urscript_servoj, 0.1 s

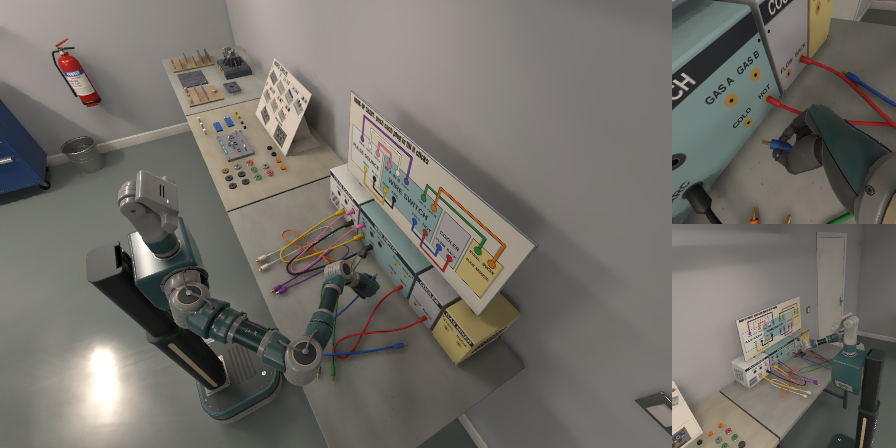R joints 78 54 -91 101 -139 67 -31, 650 -218 918, 53 44 -72, 33 -89 -30, 3, tips 17 34 124, 16 59 125, 7 45 63, -10 43 56, -22 42 51. Torso joints 682. Base. Camera 222 -699 1979, 32 57 -76, 88 -48 1
servoj([1.3545, 0.9443, -1.5806, 1.7660, -2.4324, 1.1660, -0.5446])
rq_move(248)
set_thumb([0.017, 0.034, 0.124])
set_index([0.016, 0.059, 0.125])
set_middle([0.007, 0.045, 0.063])
set_ring([-0.010, 0.043, 0.056])
set_little([-0.022, 0.042, 0.051])
set_torso([0.682])
set_base([0.000, 0.000, 0.0000])

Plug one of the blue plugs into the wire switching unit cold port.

servoj([1.3706, 0.7894, -1.5863, 1.6059, -2.4216, 1.3453, -0.4732])
rq_move(255)
set_thumb([0.021, 0.073, 0.104])
set_index([0.024, 0.021, 0.102])
set_little([-0.021, 0.042, 0.051])
set_base([0.000, 0.000, 0.0002])
